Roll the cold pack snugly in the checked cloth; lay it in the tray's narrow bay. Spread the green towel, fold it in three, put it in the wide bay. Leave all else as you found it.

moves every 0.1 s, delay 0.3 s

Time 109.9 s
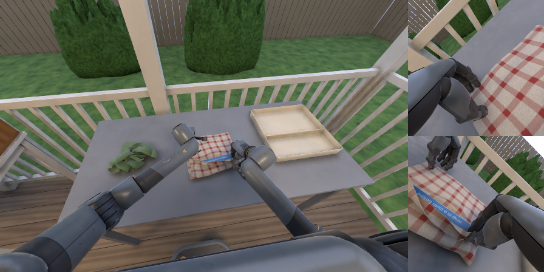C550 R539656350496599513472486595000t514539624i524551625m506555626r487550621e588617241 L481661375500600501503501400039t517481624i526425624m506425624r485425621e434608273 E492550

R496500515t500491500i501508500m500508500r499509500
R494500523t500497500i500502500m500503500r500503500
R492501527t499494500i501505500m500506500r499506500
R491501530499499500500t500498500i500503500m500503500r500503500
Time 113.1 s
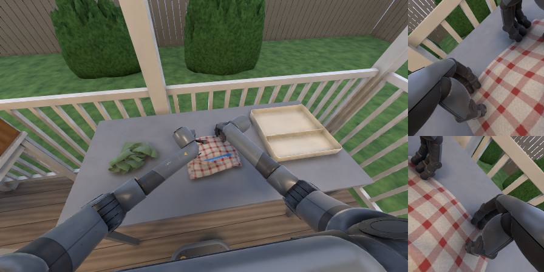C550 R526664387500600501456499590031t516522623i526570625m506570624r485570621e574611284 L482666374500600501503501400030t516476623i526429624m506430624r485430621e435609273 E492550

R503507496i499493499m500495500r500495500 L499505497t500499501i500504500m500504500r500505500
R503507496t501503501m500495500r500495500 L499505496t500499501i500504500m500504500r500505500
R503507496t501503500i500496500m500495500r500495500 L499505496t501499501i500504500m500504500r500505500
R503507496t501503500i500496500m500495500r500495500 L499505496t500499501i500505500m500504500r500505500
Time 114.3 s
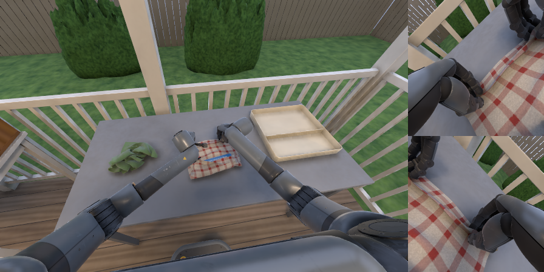C550 R527664383499600502456498590002t517535623i524556625m506552625r487552621e576613281 L482666370500600502503502400003t517463623i524444625m506444625r487448621e433611270 E492550

R503502498t501510497i499493497m500496498 L499500499t500495500i500505500m500499500
R503497497t503526489i499484493m500490495 L499495497t500494500i500505499
R502492496t506540479i498477488m500485492 L500490497t500494500
R501488496t507544476i498476488m500484492 L500488497t501490497i499507498m500503499
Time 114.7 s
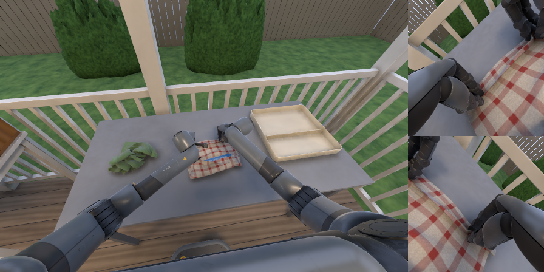C550 R528664383499600501456499590000t517535625i524551625m506551626r487548621e577613280 L482666370500600501503501400000t517461624i524447625m506446624r487452621e433611270 E492550

R501491498m500484491 L500491498t503475489i499516493m500508496
Lt506463479i498524488m500512494
Rt508544476 Lt507462477i498525487m500512494
Li498525487
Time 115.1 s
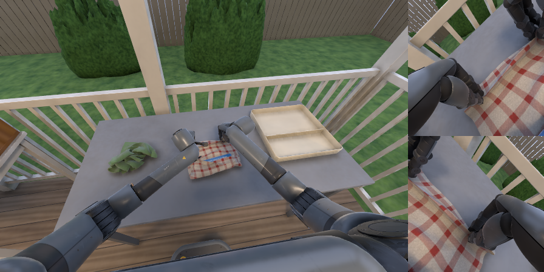C550 R528661381500600501456499590000t516536624i524549625m506552627r487548621e578613279 L482662368500600501503501400000t516457624i524449625m506447625r487452621e432611269 E492550

hold
hold
hold
Lt505490496i499506497m500505498r500496500
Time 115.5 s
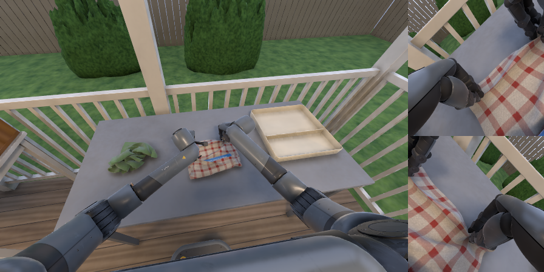C551 R528661381500600501456499590000t515537624i524549624m506552627r487548621e578612278 L482662368500600501503501400000t514453622i524451625m506447625r487452621e432611268 E492550

R500500500 Lt505491496i500505497m500504498
Lt504493497i500505498m500503499
Lt503489495i499508497m500504499r500499500
Lt503491496i499506498m500503499
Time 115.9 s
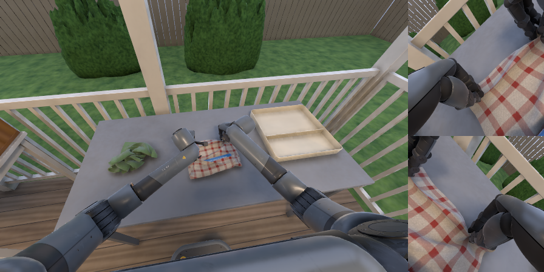C550 R528661381500600501456499590000t515537624i524549624m506552627r487548621e578612279 L482662368500600501503501400000t515455623i524449625m506447625r487450621e432611269 E492550

Lt502498499i500502499m500501500
Lt501501499i500501500m500499500
Lt501500499
Lt501500499i500500499
L500500501t501503500i500497500m500498500r500497500
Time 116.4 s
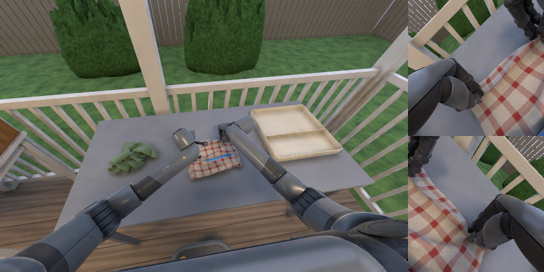C550 R528661381500600501456499590000t515537624i524549624m506552627r487548621e578612279 L482662368500600501503501400000t515457623i524448625m506447625r487449621e432611269 E492550

L500499502t501507500i501492500m500495500r499494500
L500499503t501511500i501487501m500491500r499491500
L500499503t501506501i501492500m500496500r500495500
L500499502t500508501i501492500m500493500r499493500
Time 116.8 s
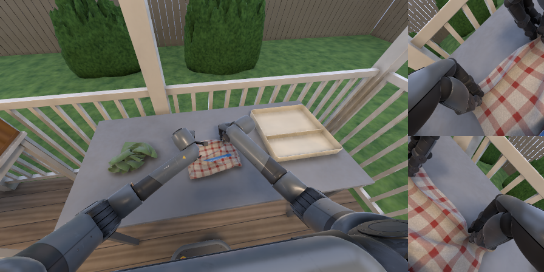C550 R528661381500600501456499590000t515537624i524549624m506552627r487548621e578612279 L482662369500600501503501400000t515460622i524449625m506446625r487447621e432611269 E492550

L500499502
L500499503t500508500i501493499m500492500r499492500
L500499503t501503500i500497499m500497500r500496500
L500499503t501507500i501493500m500493500r499493500
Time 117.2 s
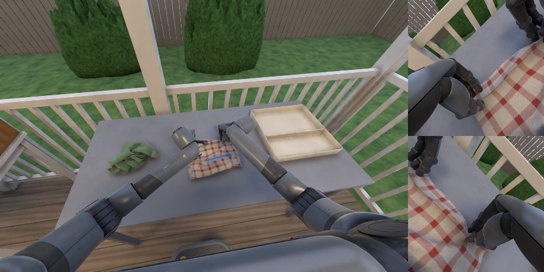C550 R528661381500600501456499590000t515537624i524549624m506552627r487548621e578612279 L482661370500600501503501400017t516470623i525437626m506437625r486438621e433611270 E492550

L500499502t500504500i500496500m500496500r500496500
L500498502t500506501i501494500m500493500r499493500
Lm500496500
hold
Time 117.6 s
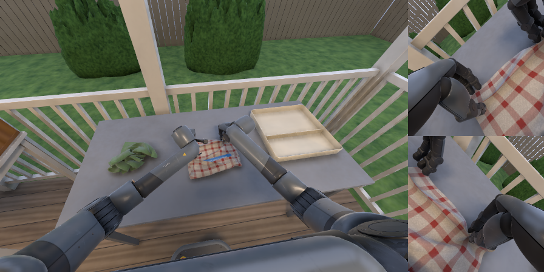C550 R528661381500600501456499590000t515537624i524549624m506552627r487548621e578612279 L482661371500600501503501400030t517477623i526430625m506430625r485430621e433610270 E492550

L500500500
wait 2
L501506494501500500500e497502496
L502511490502500500500e496504492
L502515491
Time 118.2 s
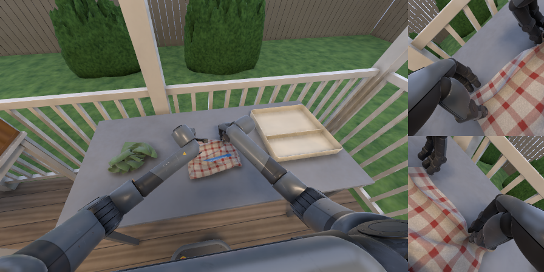C550 R528661381500600501456499590000t515537624i524549624m506552627r487548621e578612279 L482661372500600501503501400040t517481624i526425625m506425625r485425621e433610271 E492550

L501515496501500500500
L500511499
R500500500
Lt501500500
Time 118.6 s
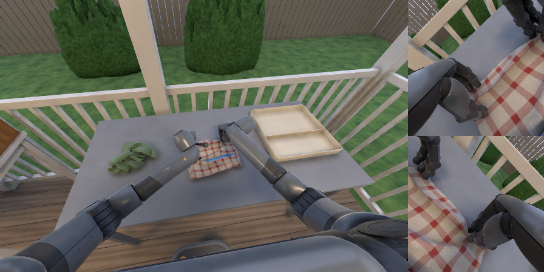C550 R528661381500600501456499590000t515537624i524549624m506552627r487548621e578612279 L483665369500600503503503400040t517481624i526425625m506425625r485425621e433611269 E492550

hold
hold
L499504500t502500500
L499503499t501497500i500503500m500503500r500503500
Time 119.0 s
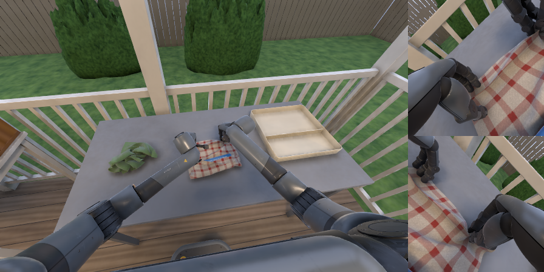C550 R528661381500600501456499590000t515537624i524549624m506552627r487548621e578613279 L483666369500600503503503400040t516482624i526425625m506425625r485425621e433611269 E492550

L499503498t501495500i499505500m500505500r500505500
L500503496i500505500m500505500
L500503496t501495500i499505500m500505500r500505500
L499503496t501496500i499505500m500505500r500505500
L499503497t501496500i499506500m500505500r500505500
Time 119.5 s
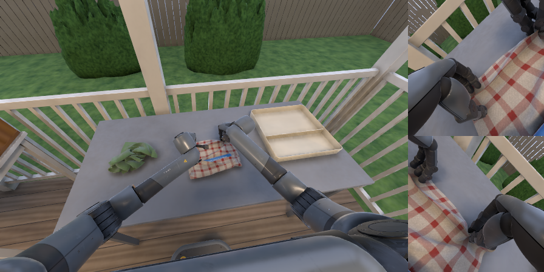C550 R528661381500600501456499590000t515537624i524549624m506552627r487548621e578613279 L483666368500600503503503400034t516479624i526429625m506429625r485428621e433612268 E492550

L500503497t500497500i499506500m500505500r500505500
L500503496t500496500i499506500m500505500r500505500
L500503496i499506500m500505500r500505500
L499503496t501497501i499506500m500506500r500505500
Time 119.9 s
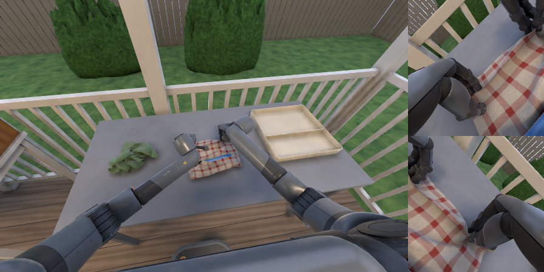C550 R528661381500600501456499590000t515537624i524549624m506552627r487548621e578613279 L483666367500600503503503400023t516474623i525436625m506435625r486434621e432612267 E492550

L499502496t501497501i499507500m500506500r500505500
L500502496t501497501i499507500m500506500r500505500
L500503497t500496500i499507499m500506500r500505500
L500503497t500495500i499507498m500506499r500505500
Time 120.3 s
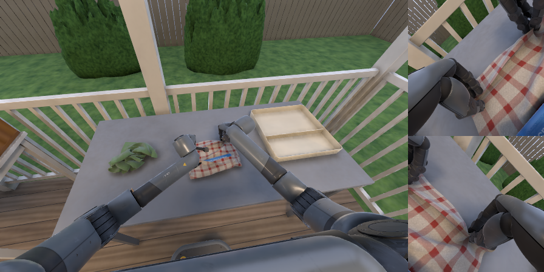C550 R528661381500600501456499590000t515537624i524549624m506552627r487548621e578613279 L483666365500600503503503400008t517468623i524444625m506442625r486441621e431613266 E492550

L500503496t500494500m500507499r500505500
Lt500495500m500505500r500505500
Lt500494500r500505500
Lt500493499m500502499
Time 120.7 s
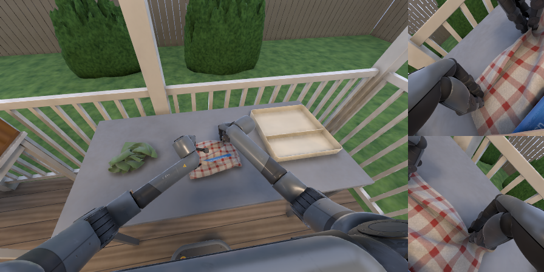C550 R528661381500600501456499590000t515537624i524549624m506552627r487548621e578613279 L483666364500600503503503400000t517464624i524451624m506449625r487447621e431613265 E492550

L499503499t500491499
L499499498t501488496i500504498m500505497
L500494497t504474489i499513494m500510495
L501490497t506462478i498522489m500515492
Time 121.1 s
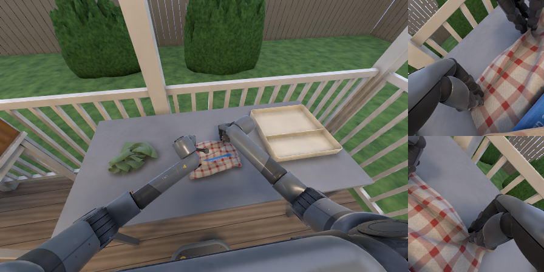C550 R528661381500600501456499590000t515537624i524549624m506552627r487548621e578613279 L483666364500600504503504400000t516462625i524450625m506449626r487452621e431613265 E492550

L501489498t507461477i498525488m500513493
L500492499
Li498525487
hold
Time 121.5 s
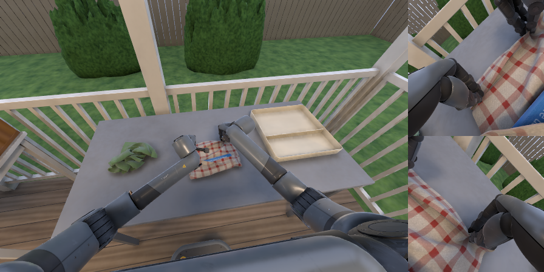C550 R528661381500600501456499590000t515537624i524549624m506552627r487548621e578613278 L484663362500600503503503400000t515455623i524449625m506451625r487452621e431613264 E492550

L500500500
Lt502503501i500498500m500498499r500496500
hold
hold
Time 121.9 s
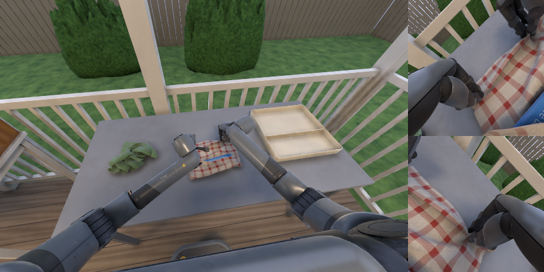C550 R528661381500600501456499590000t515537624i524549624m506552627r487548621e578612279 L484662362500600503503503400000t515455623i524451624m506451625r487452621e430613264 E492550

Lt502489496i499507497m500502499
Lt502488495i499508497m500503499
Lt501492497i500505498m500502499
Lt501498499i500502499m500500499
Lt500500499i500501500m500499500
hold
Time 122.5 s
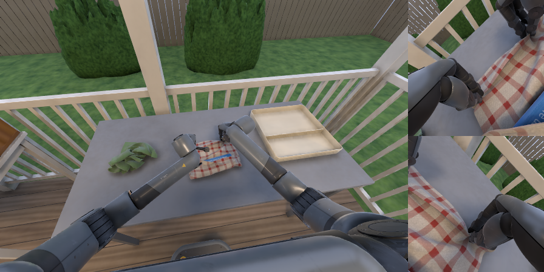C550 R528661381500600501456499590000t515537624i524549624m506552627r487548621e578612279 L484662362500600503503503400000t516456623i524448625m506449625r487449621e430613264 E492550

Li500502499
L500498500t500501500i500499500m500498501r500498500
L500497500t500505500i500496500m500495500r500496500
L500496500t500510500i501491500m500490500r499492500
L500495500t500506501i500495500m500495500r500496500
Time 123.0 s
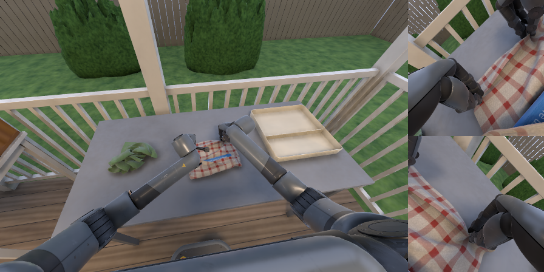C550 R528661381500600501456499590000t515537624i524549624m506552627r487548621e578612279 L484661362500600503503503400000t516458622i524447625m506448625r487448621e430613264 E492550

L500495500t500508501i501492500m500493500r499492500
L500496501498500500500t501505501i500496500m500496500r500495500
L501497503495500500500t501508500i501492500m500492500r499491500
L502498504493500500500t501503500i500498500m500498500r500497500
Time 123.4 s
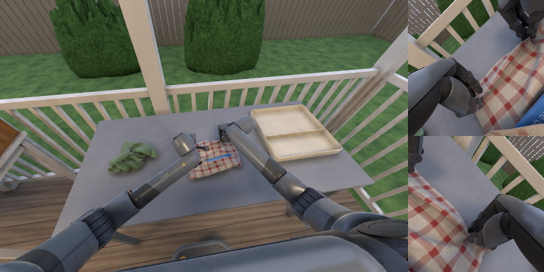C550 R528661381500600501456499590000t515537624i524549624m506552627r487548621e578613279 L484660362500600503503503400010t516466623i525440625m506440625r486441621e430613264 E492550

L503499505492500500500t500506500i501494500m500494500r499493500
L503500505491500500500t500502500i500498500m500498500r500497500
L503499506491500500500t500507500i501493500m500493500r499493500
L503499504493500500500t500507500i501494500m500493500r499494500
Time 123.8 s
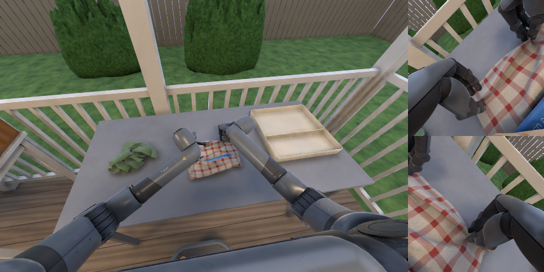C550 R528661381500600501456499590000t515537624i524549624m506552627r487548621e578613279 L484659363500600496503496400022t517472623i525434625m506434625r486434621e431612267 E492550

L502499502496500500500
hold
Lr500499500
hold
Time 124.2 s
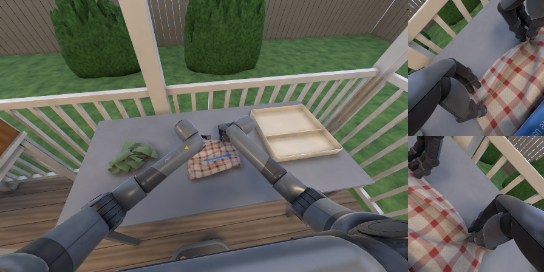C550 R528661381500600501456499590000t515537624i524549624m506552627r487548621e578612279 L486659365500599484503484401037t517479623i526427625m506426625r485426621e435609273 E492550

L500502501
L499509502e497498503
L500515502e495495506
L499517502e495495506
L499514503e498496504
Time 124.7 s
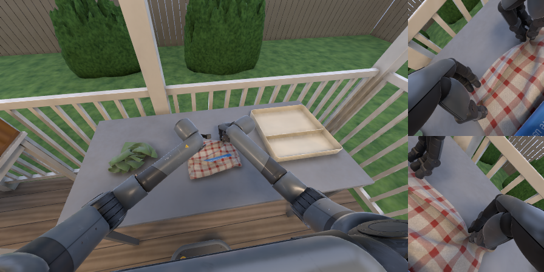C550 R528661381500600501456499590000t515537624i524549624m506552627r487548621e578613279 L485659365500599484504484401040t516481623i526426625m506425625r485425621e436608274 E492550

L499508506
L499503509i500499500
L498502512i500497500
L497503513500500500500i500496500
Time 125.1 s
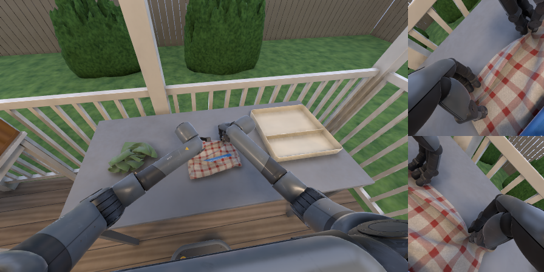C550 R528661381500600501456499590000t515537624i524549624m506552627r487548621e578612279 L485665366500599484504484401039t516481623i526426625m506425625r485425621e434606276 E492550

L497504512503500500500
L498505508507500500500
L499507502512500500500i500496500
L499508498513500500500i500495501m500497501
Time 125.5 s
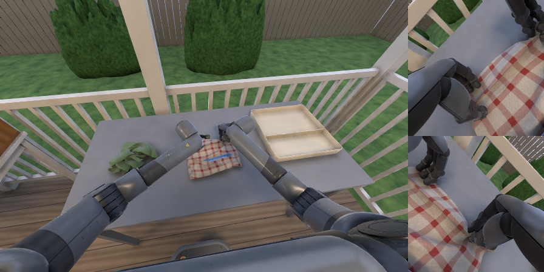C550 R528661381500600501456499590000t515537624i524549624m506552627r487548621e578613279 L484665371501599484504484401038t516481623i526427624m506426624r485425621e436604279 E492550

L499507497
hold
Li500501500
Li500502500
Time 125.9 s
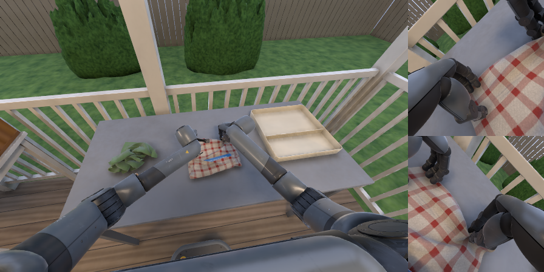C550 R528661381500600501456499590000t515537624i524549624m506552627r487548621e578613279 L484666374500600500503500400039t516481623i526425624m506426624r485425621e434607275 E492550

Lt501501501i500502500
Li500502500
hold
Lt501502500
Lt501499500i500502500m500499500r500503500
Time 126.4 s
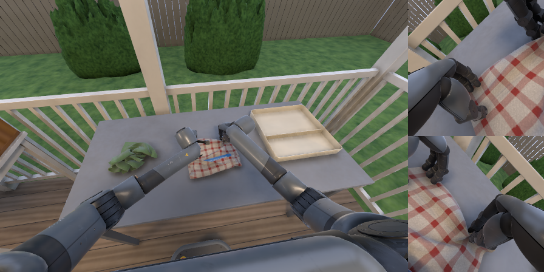C550 R528661381500600501456499590000t515537624i524549624m506552627r487548621e578613279 L484666374500600501503501400040t516481624i526425625m506425625r485425621e434608275 E492550

L499507498t501488498i499508499m500504499r501506500
L499506496t502475494i499514497m500507498
L499506496t504463487i498520494m500511497r500504500
L499505496t504467486i498519494m500512497r500504500
L499504496t503481491i499513495m500509498r500505500
L499503495t502488495i499512496m500507499r501506500
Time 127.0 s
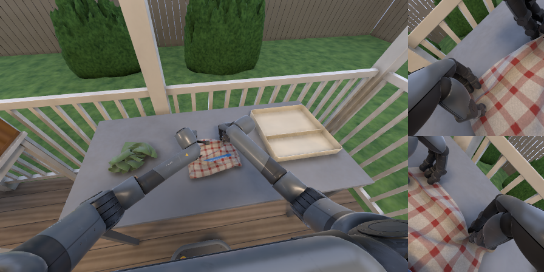C550 R528661381500600501456499590000t515537624i524549624m506552627r487548621e578613279 L484666373500600501503501400024t517471622i525433624m506428624r485430621e434608274 E492550

L499503495500499500500t502490496i499513496m500505500r501506500
L499503495m500504500r501506500
L499503496t502492497i499513496m500504500r500505500
Lt502496499i499510497m500502500r500504500
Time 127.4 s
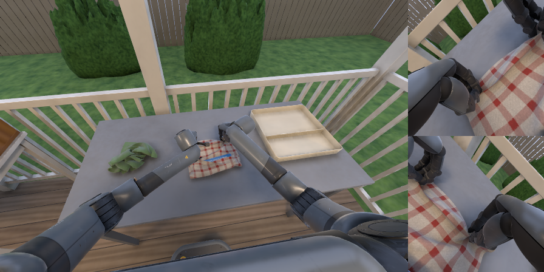C550 R528661381500600501456499590000t515537624i524549624m506552627r487548621e578613279 L484667372500600501503501400000t518448615i525442621m506441621r486435621e433608273 E492550

L499504498t501501502i499507499m500500501r500503500
L499504498t501505503i500505499m500499501r500503500
Lt500507504i500503500m500499502
Lt500507503i500502500m500499501r500502500
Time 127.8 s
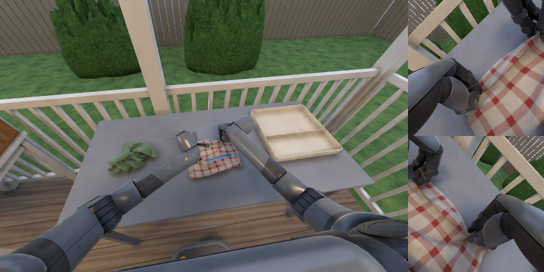C550 R528661381500600501456499590000t515537624i524549624m506552627r487548621e578613279 L484667371500600502504502400000t517449616i524443623m506443622r486442621e433609272 E492550

Lt500507503i500500501m500499501
Lt500505502r500501500
Lt500504502r500501500
Lt500504501
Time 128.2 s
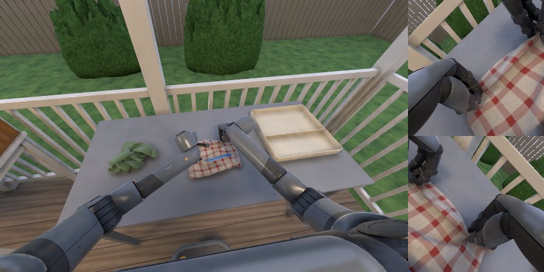C550 R528661381500600501456499590000t515537624i524549624m506552627r487548621e578613279 L484666371500600502504502400000t517456621i524444623m506443623r487445621e433609272 E492550

Lr500501500
L499503499
L499499498
L499494499t500503501i500498500r500499500
L499490500t500503501i500498500r500497500
L500490501t500508501i501493501m500494501r499492500
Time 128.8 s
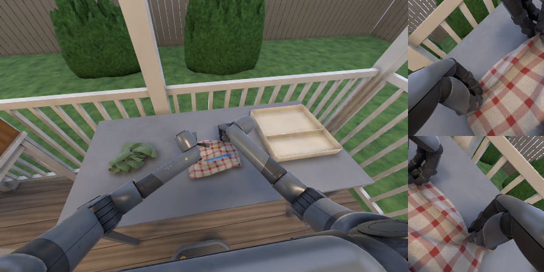C550 R528661381500600501456499590000t515537624i524549625m506552627r487548621e578613279 L484666370500600502504502400001t517461622i524444624m506442624r487447621e433609272 E492550

L500494501t499506501m500495501r499491500
L500496501t500506500i501494500m500495500r499491500
L500497501t500506500i501495500m500495500r499492500
hold
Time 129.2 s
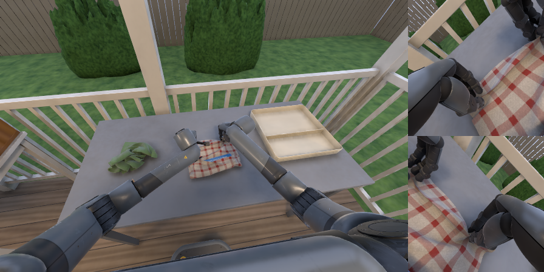C550 R528661381500600501456499590000t515537624i524549625m506552627r487548621e578612279 L484663370500600501504501400009t517466623i525440624m506440624r487443621e432609272 E492550

Lm500497500
L500500500i500499500
hold
hold
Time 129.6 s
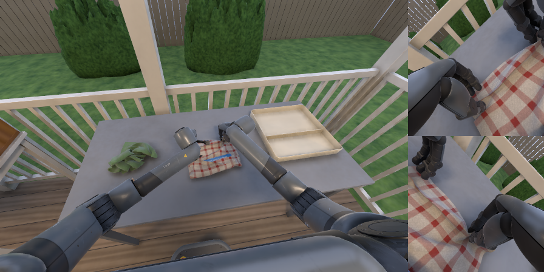C550 R528661381500600501456499590000t515537624i524549625m506552627r487548621e578612279 L484662370500600501504501400024t517473624i525433625m506433625r486433621e432609272 E492550

L500501499t500502500i500498500m500498500r500498500
L500502497t500501500i500499500m500499500r500500499
L500504496t500503500i500497500m500497500r500497500
L500507497m500498500r500498500
L500509498
L501509499
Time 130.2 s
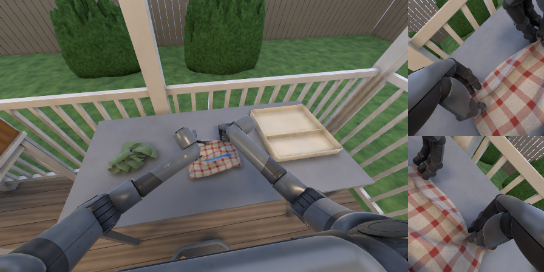C550 R528661381500600501456499590000t515537624i524549625m506552627r487548621e578612279 L484663370500600501504501400028t517475624i526431625m506431625r485431621e432609272 E492550

L501507499
L500504499
hold
hold
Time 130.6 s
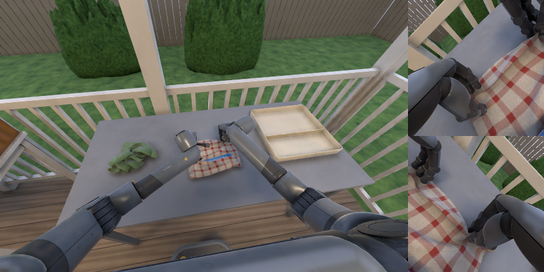C550 R528661381500600501456499590000t515537624i524549625m506552627r487548621e578612279 L484666369500600501504501400032t517477624i526429625m506429625r485429621e432610271 E492550

L499503497t500497500i500504500m500503500r500503500
L499503495t500496500i499506500m500505500r500505500
L499503494i499506500m500505500
L499503494t500497501i499506500m500505500r500505500
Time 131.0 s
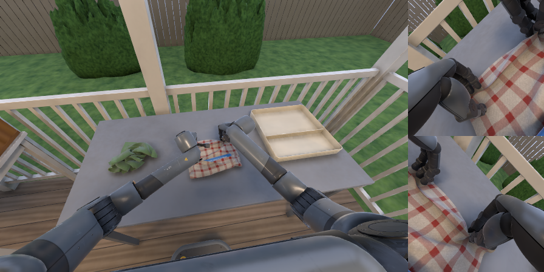C550 R528661381500600501456499590000t515537624i524549625m506552627r487548621e578613279 L484666369500600501504501400031t517476623i526429625m506429625r485429621e432610271 E492550

L500503495i499506500m500505500r500505500e495500498
L500503495t500498501i499507500m500505500r500505500
L499503495t500497500i499507499m500505500r500505500
L499503495t500497500i499507499m500505500r500505500
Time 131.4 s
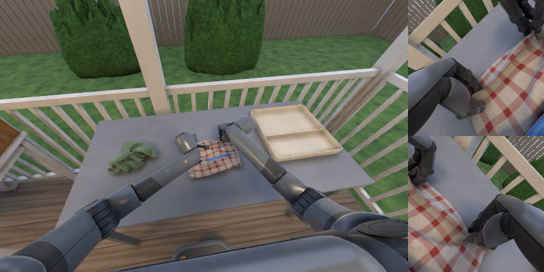C550 R528661381500600501456499590000t515537624i524549625m506552627r487548621e578613279 L484666367500600501504501400017t517469623i525436625m506435625r486435621e432610270 E492550

L499503495t500497501i499506500m500505500r500505500
L499502495t500498501i500505500m500505500r500505500
L499503496t500497501i499506500m500505500r500505500
L499503497t500496500i499506499m500505500r500505500
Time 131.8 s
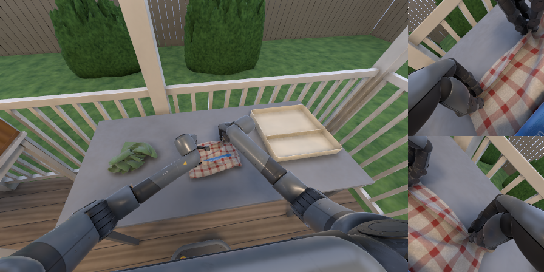C550 R528661381500600501456499590000t515537624i524549625m506552627r487548621e578613279 L484666365500600501504501400004t517464623i524445625m506442625r486442621e430610269 E492550

Lt500495500m500506500r500505500
L499503498t500496499i500503499m500507499r500505500
L499499498t501489496i499508497m500504497r500504500
L500495497t503473489i499518493m500508495
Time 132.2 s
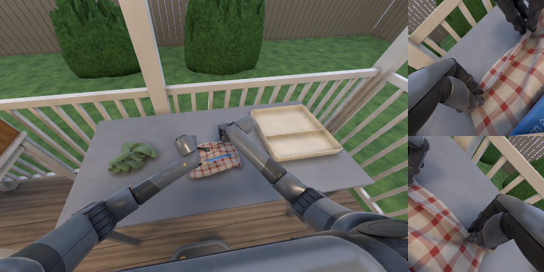C550 R528661381500600501456499590000t515537624i524549624m506552627r487548621e578613279 L484666364500600502504502400000t517462625i524447626m506447626r487449621e430611268 E492550

L500490498500500500500t506460479i498525488m500512493
L500489498t507457476i498528486m500513493
L500493499t507458476
hold
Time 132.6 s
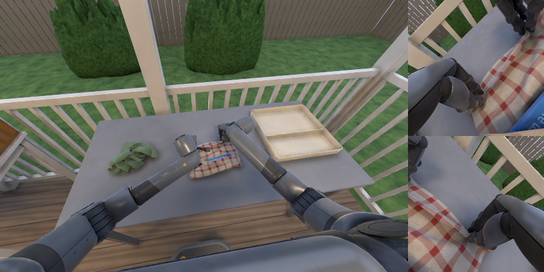C550 R528661381500600501456499590000t515537624i524549624m506552627r487548621e578612279 L485664363500600501504501400000t516461624i524447626m506448625r487452621e429611267 E492550

hold
L500500500
hold
hold
hold
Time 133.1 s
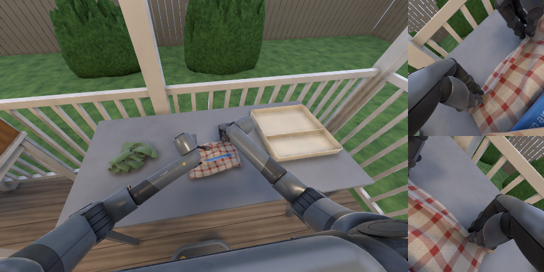C550 R528661381500600501456499590000t515537624i524549624m506552627r487548621e578612279 L485662363500600501504501400000t516460624i524448625m506448625r487452621e429611267 E492550

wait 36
R501493495 L501494496
R503484489 L502488490
R506473478 L503480481
R508466468 L505474473
R511467459 L508474467
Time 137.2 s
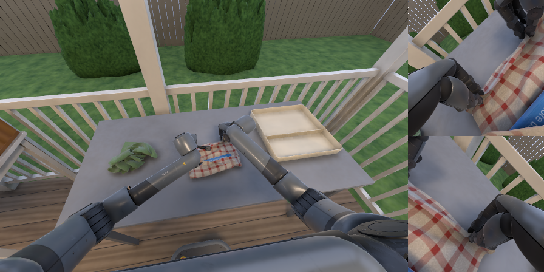C551 R528659380500600501456499590000t515537624i524549624m506552627r487548621e579613278 L485660362500600501504501400000t516460624i524448625m506448625r487452621e428611267 E492550

R514474454499500500500 L510480463499500500500e494505486
R515489451496500499500 L511491462496500500500e497505487
R515504452494500498500 L510501463493500500500e501506487
R513516459493500497500 L509510469492500500500e503506489
